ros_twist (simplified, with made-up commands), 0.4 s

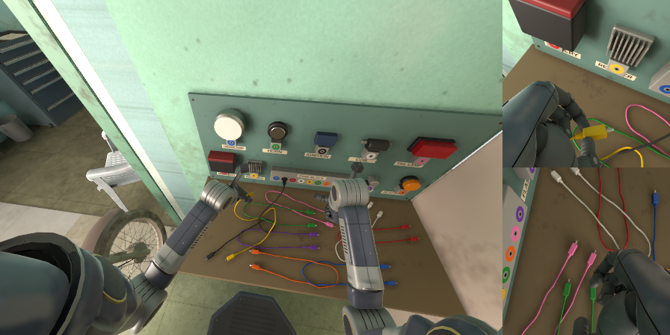R 479 -201 162, 49 43 -76, -17 -81 -56, 25, tips 17 19 106, 16 75 108, 7 43 74, -10 41 66, -21 39 59. L 474 76 146, 15 -60 -78, -71 -62 34, 2, tips 17 -34 107, 18 -56 111, 6 -45 63, -10 -43 56, -23 -42 50. Base. Camera 109 11 758, 64 10 -76, 15 -99 0

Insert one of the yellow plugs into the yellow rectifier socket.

right_twist: {linear: {x: 0.000, y: 0.000, z: 0.000}, angular: {x: 0.00, y: 0.00, z: 0.00}}
right_gripper: {position: 0.025}
right_thumb: {thumb_x: 0.000, thumb_y: 0.000, thumb_z: 0.000}
right_index: {index_x: 0.000, index_y: 0.000, index_z: 0.000}
right_middle: {middle_x: 0.000, middle_y: 0.000, middle_z: 0.000}
right_ring: {ring_x: 0.000, ring_y: 0.000, ring_z: 0.000}
right_little: {little_x: 0.000, little_y: 0.000, little_z: 0.000}
left_twist: {linear: {x: 0.074, y: -0.009, z: -0.060}, angular: {x: -0.08, y: 0.13, z: 1.07}}
left_gripper: {position: 0.000}
left_thumb: {thumb_x: 0.000, thumb_y: 0.000, thumb_z: 0.000}
left_index: {index_x: 0.000, index_y: 0.000, index_z: 0.000}
left_middle: {middle_x: 0.000, middle_y: 0.000, middle_z: 0.000}
left_ring: {ring_x: 0.000, ring_y: 0.000, ring_z: 0.000}
left_little: {little_x: 0.000, little_y: 0.000, little_z: 0.000}
cmd_vel: {linear: {x: 0.000, y: 0.000}, angular: {z: 0.000}}
